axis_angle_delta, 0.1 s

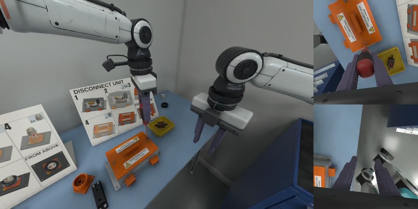R 350 -201 1028, 0 0 -100, -85 -53 0, 42. L 474 -13 1076, 1 -2 -100, 96 27 0, 29. Base. Camera 158 -12 1339, 82 -12 -57, -14 -99 0

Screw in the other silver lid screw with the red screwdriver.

right position: 0.0 0.0 0.0
left position: 0.0 0.1 -0.6; gripper: 0.0
base: 0.0 0.0 0.0
